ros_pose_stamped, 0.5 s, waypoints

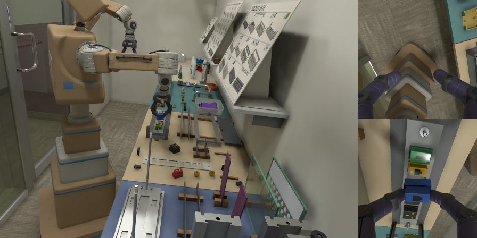R 393 -190 95, 12 27 -96, -92 40 0, 28, tips 0 -23 145, 0 22 146. L 346 236 282, 0 0 -100, 71 -70 0, 45, tips 0 31 146, 0 -31 146. Base. Camera -169 -1300 627, 48 78 -40, 87 -48 12
right_pose: {position: {x: 0.3933, y: -0.1903, z: 0.0945}, orientation: {x: -0.541, y: 0.828, z: 0.080, w: 0.123}}
right_gripper: {position: 0.0280}
right_thumb: {thumb_x: 0.0000, thumb_y: -0.0227, thumb_z: 0.1453}
right_index: {index_x: 0.0000, index_y: 0.0220, index_z: 0.1459}
left_pose: {position: {x: 0.3462, y: 0.2358, z: 0.2824}, orientation: {x: 0.922, y: 0.386, z: 0.001, w: 0.001}}
left_gripper: {position: 0.0454}
left_thumb: {thumb_x: 0.0000, thumb_y: 0.0313, thumb_z: 0.1459}
left_index: {index_x: 0.0000, index_y: -0.0307, index_z: 0.1465}
base: {forward: 0.0000, left: 0.0000, turn_left: 0.000}

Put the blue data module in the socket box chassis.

right_pose: {position: {x: 0.4049, y: -0.1700, z: 0.0610}, orientation: {x: -0.499, y: 0.852, z: 0.078, w: 0.137}}
right_gripper: {position: 0.0132}
right_thumb: {thumb_x: 0.0000, thumb_y: -0.0070, thumb_z: 0.1397}
right_index: {index_x: 0.0000, index_y: -0.0004, index_z: 0.1371}
left_pose: {position: {x: 0.3462, y: 0.2359, z: 0.2824}, orientation: {x: 0.922, y: 0.386, z: 0.002, w: 0.002}}
left_gripper: {position: 0.0452}
left_thumb: {thumb_x: 0.0000, thumb_y: 0.0314, thumb_z: 0.1459}
left_index: {index_x: 0.0000, index_y: -0.0312, index_z: 0.1465}
base: {forward: 0.0002, left: 0.0002, turn_left: 0.000}
